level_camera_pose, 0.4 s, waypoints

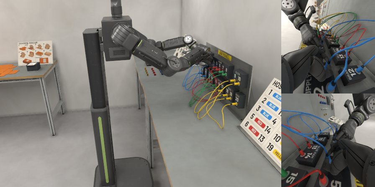R 458 477 1588, 62 77 11, -10 -6 99, 3, tips 14 28 90, 15 48 92, 6 38 53, -8 36 47, -18 35 43. L 444 479 1700, 58 82 2, -13 6 99, 2, tips 13 -28 90, 16 -48 92, 5 -38 53, -8 -36 47, -18 -35 43. Base. Camera 687, -2 38 92, 100 5 0
R614619647562577511490494599003t500500500i500500500m500500500r500500500l500500500 L611620675558582502487506599002t500500500i500500500m500500500r500500500l500500500 B500500500

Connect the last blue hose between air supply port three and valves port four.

R618620647562577511490494599000t502520488i504481485m500500501l501500501 L614620676558582502487506599000t503480488i503519485m500500501
